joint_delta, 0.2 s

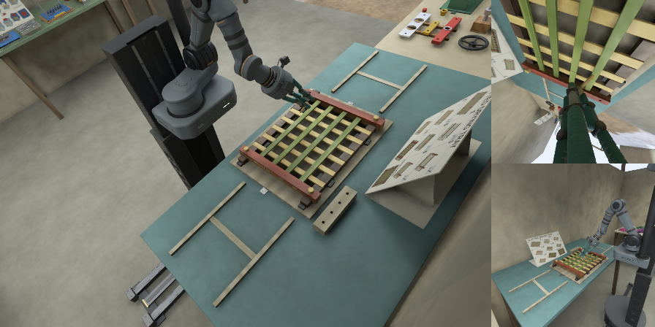R joints -105 104 24 137 88 40 -66, 379 322 123, 35 56 -75, -45 -61 -66, 21. Torso joints 761. Base. Camera 895 -349 869, -53 33 -78, 70 69 -18

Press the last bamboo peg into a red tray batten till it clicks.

R488529544531527624312491 B500500500
